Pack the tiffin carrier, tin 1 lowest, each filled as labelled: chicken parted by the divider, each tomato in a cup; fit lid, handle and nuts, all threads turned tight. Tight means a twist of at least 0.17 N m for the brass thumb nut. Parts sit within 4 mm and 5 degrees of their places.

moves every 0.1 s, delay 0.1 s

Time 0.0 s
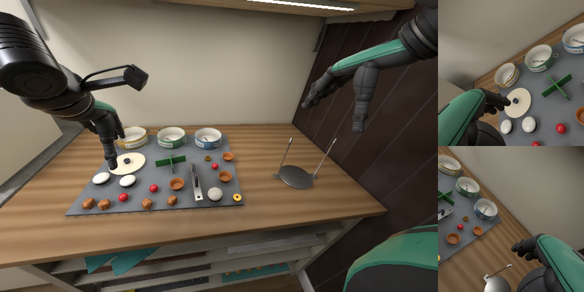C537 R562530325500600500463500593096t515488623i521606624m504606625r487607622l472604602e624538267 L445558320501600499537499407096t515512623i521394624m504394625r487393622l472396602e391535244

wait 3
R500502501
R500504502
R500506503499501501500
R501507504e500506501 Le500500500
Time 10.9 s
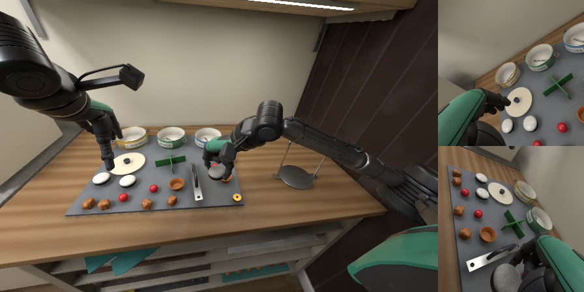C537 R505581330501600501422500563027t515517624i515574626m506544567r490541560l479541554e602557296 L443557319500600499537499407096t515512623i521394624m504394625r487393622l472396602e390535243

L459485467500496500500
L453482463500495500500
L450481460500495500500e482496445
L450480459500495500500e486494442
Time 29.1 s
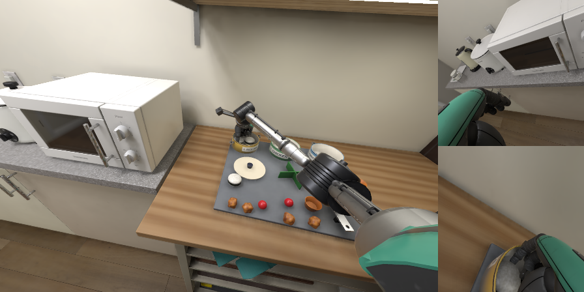C537 R534606408500600499533501594036t515512624i515582625m506544574r490540566l478539559e567565311 L393538278501600499553499415096t515512623i521394624m504394625r487393622l472396602e380533188

R498470484500497500500
R495471467500494500500e529500492
R492482449500490499500
R490494436500488500500t501500500
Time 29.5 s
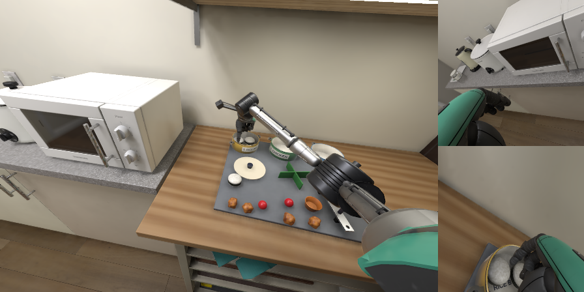C537 R532595400500600500528500596035t514512624i515581625m506544574r490540566l479539560e573565310 L393538278501600499553499415096t515512623i521394624m504394625r487393622l472396602e380533188

R489502430499487500500
R489502429499487500500
R489502429499487499500
R489502430499488500500e532495479
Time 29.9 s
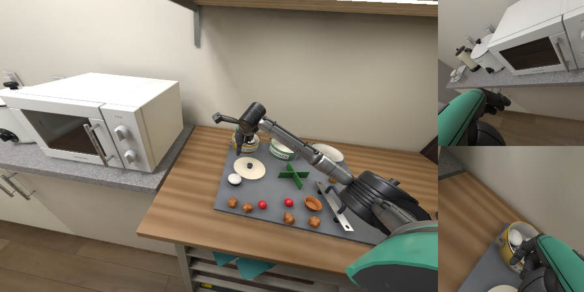C537 R528594374500600502511498599035t515513624i515581625m506544574r490540566l479539560e589568301 L392538278501600499553499415096t515512623i521394624m504394625r487393622l472396602e380533188

R490502436498489500500e527492483
R491503444498490500500
R494509462498492499500
R496513479
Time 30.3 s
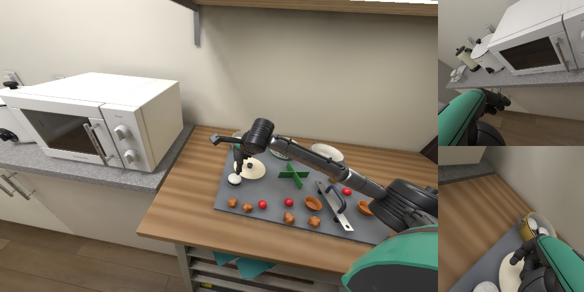C537 R524595350501600502496498600035t515513624i515581625m506544574r490540566l479539560e601566293 L393538278501600499553499415096t515512623i521394624m504394625r487393622l472396602e380533188

R498511492499498500500
hold
hold
hold
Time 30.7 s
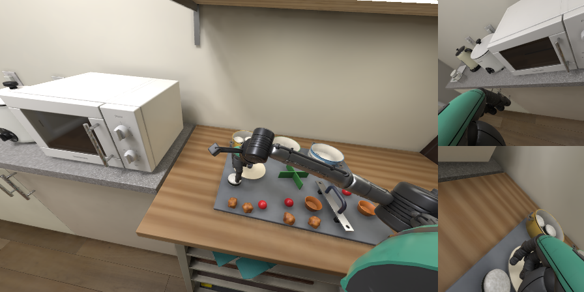C537 R523598347501600501493499600035t515513624i515581625m506544574r490540566l479539560e603566291 L393538278501600499553499415096t515512623i521394624m504394625r487393622l472396602e380533188

R500506499t500496500i500504500
R500513499
R501517499
R501516500500501500500
R501513500
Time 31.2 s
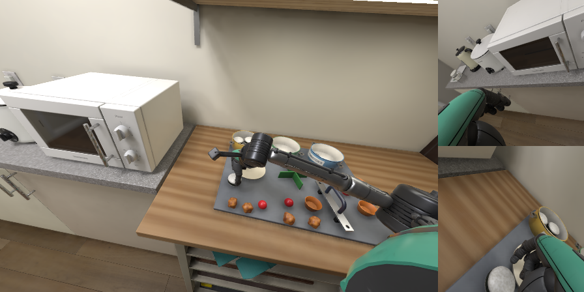C537 R523603347501600501493499600040t515509624i515585625m506544574r490540566l479539560e603567290 L393538278501600499553499415096t515512623i521394624m504394625r487393622l472396602e380533188

R500510500
R500505500
hold
hold
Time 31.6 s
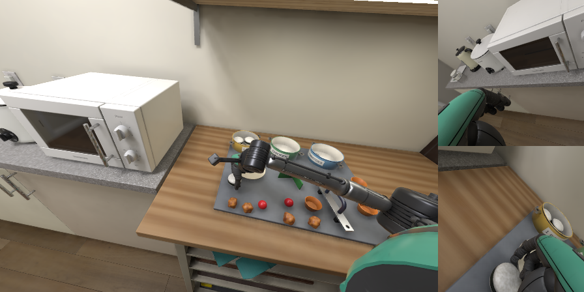C537 R523607347501600501494499600040t515509624i515585625m506544574r490540566l479539560e603568289 L393538278501600499553499415096t515512623i521394624m504394625r487393622l472396602e380533188

R500500500t500504500i500496500
Rt500509500i500491500
Rt500512500i500487500
Rt500511500i500488500
Rt500499500i500499500
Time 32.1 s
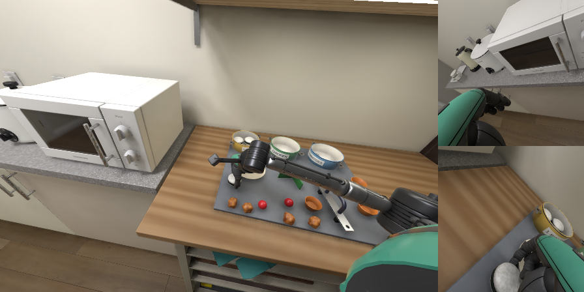C537 R523607347501600501494499600029t515516624i515577625m506544574r490540566l479539560e603568289 L393538278501600499553499415096t515512623i521394624m504394625r487393622l472396602e380533188

Rt500502500i501497500m500500498r500500498l500500498
Rm500500497r500500497
Rt501506499i501494499m500500497l500500497
Rm500500497r500500497
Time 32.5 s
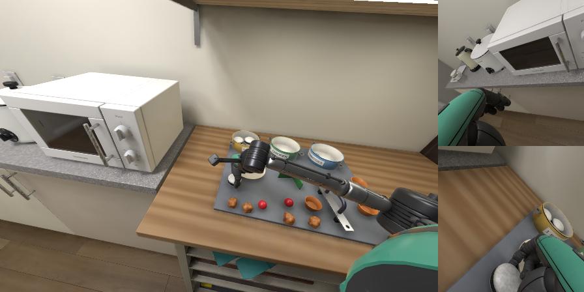C537 R523607347501600501494499600029t515516625i515576625m506544572r490540564l478540558e603568289 L393538278501600499553499415096t515512623i521394624m504394625r487393622l472396602e380533188

Rm500500497r500500497l501501498
Rm500500497l501501498
Ri500495500r500501498
R500494500m500500498l500500499
R501485502
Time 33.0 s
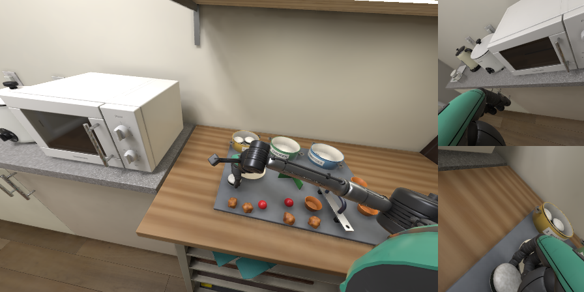C537 R523607347501600501494499600027t515517624i515575625m506544568r490541561l479541555e603568289 L393538278501600499553499415096t515512623i521394624m504394625r487393622l472396602e380533188

R503476508500505500500
R507471516500514500500
R510471526499522501500
R513474533500528500500
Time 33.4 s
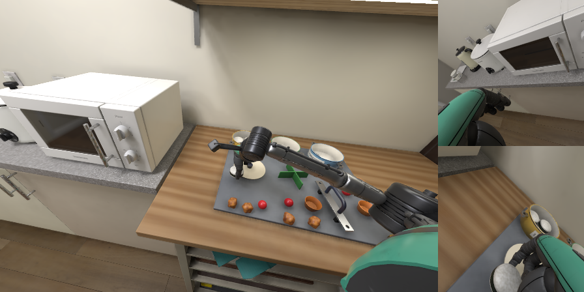C537 R526596353500600500511500599027t515517624i515575625m506544567r490541560l479540555e599568294 L393538278501600499553499415096t515512623i521394624m504394625r487393622l472396602e380533188

R515479538500530500500
R516486541500531500500e470499522
R517492543500531500500
R517498544500532499500
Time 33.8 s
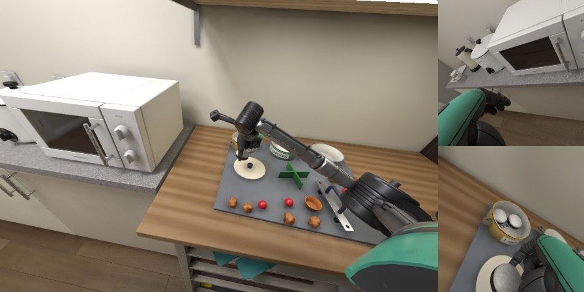C537 R532590368500600499550501586027t515517624i515575625m506544567r490541560l479540555e587568302 L393538278501600499553499415096t515512623i521394624m504394625r487393622l472396602e380533188

R517501544500532499500
R517503545501531499500
R518503544501530499500
R517503542501529500500
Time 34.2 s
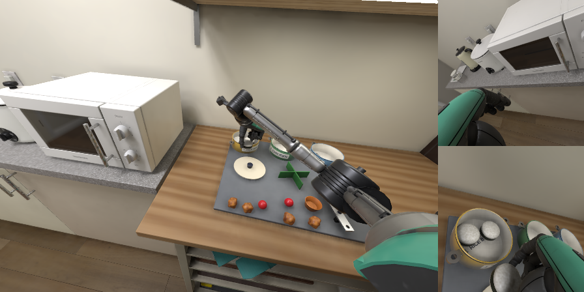C537 R538591383500600498579501562027t515517624i515575625m506544567r490541560l479540555e576567308 L393538278501600499553499415096t515512623i521394624m504394625r487393622l472396602e380533188

R514502535501524500500
R510502526501518499500
R507501516501511499500
hold
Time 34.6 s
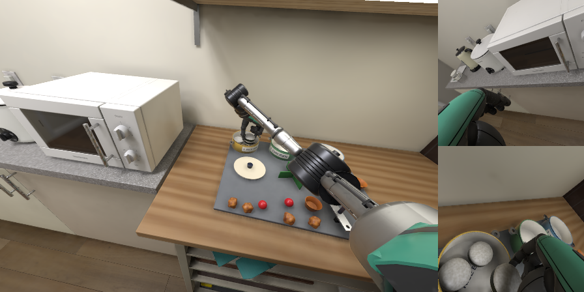C537 R543593395499600497594502535027t515517624i515575625m506544567r490541560l479540555e561560313 L393538278501600499553499415096t515512623i521394624m504394625r487393622l472396602e380533188

hold
hold
R500500501
R500500501
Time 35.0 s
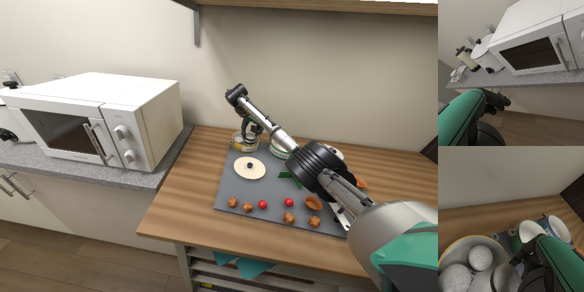C537 R543593396499600498594501533027t515517624i515575625m506544567r490541560l479540555e559559314 L393538278501600499553499415096t515512623i521394624m504394625r487393622l472396602e380533188

R500505501501500500500
R500514501501501499500
R499523501t499505499
R499527501
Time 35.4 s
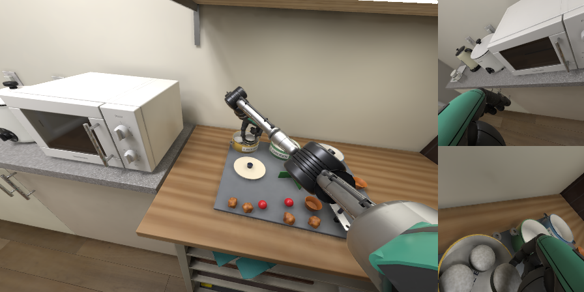C537 R543598397500600499595500532027t515517624i515575625m506544567r490541560l479540555e558560314 L393538278501600499553499415096t515512623i521394624m504394625r487393622l472396602e380533188

R500526500
R500520500
R500512500
hold
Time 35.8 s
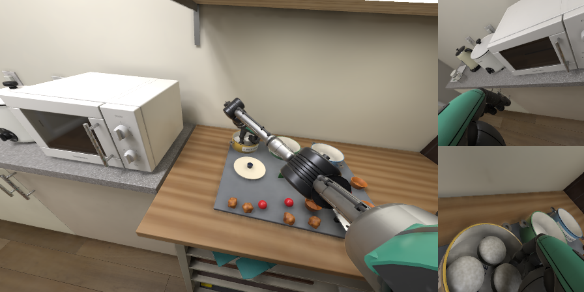C537 R543606397501600499595500532027t514518624i515575626m506544567r490541560l479540555e557563313 L393538278501600499553499415096t515512623i521394624m504394625r487393622l472396602e380533188

R500500500
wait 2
Rt500502500i500497500
Rt500499500i500499500
Ri500501500
Rt500498500i500502500
Rt500498500i500503500
Rt500497500i500503500
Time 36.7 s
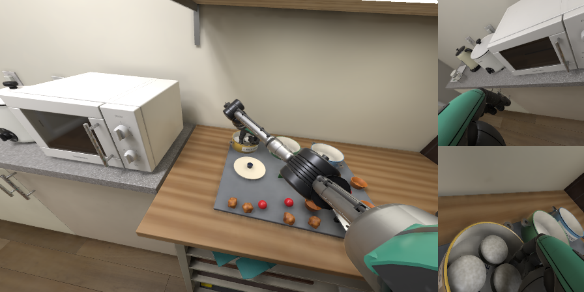C537 R543607397501600499595500532030t514516624i515577626m506544567r490541560l479540555e557564313 L393538278501600499553499415096t515512623i521394624m504394625r487393622l472396602e380533188

Rt500496500i500505500m500500503r500500502l500500502
Rt500495500m500500505r500499503
Rt501495501m500500505r500499504
Rm500500504l500500502
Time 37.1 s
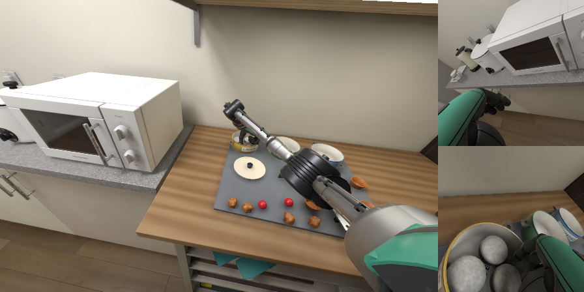C537 R543607397500600499595500532035t514513624i515581626m506544570r490541562l478540556e557563313 L393538278501600499553499415096t515512623i521394624m504394625r487393622l472396602e380533188

Rt501498500r500500502
Rt500501500m500500502r500500502
Rl500500501
Rt500502500
Rt500502500i500499500
R500498500l501499501
R500490500
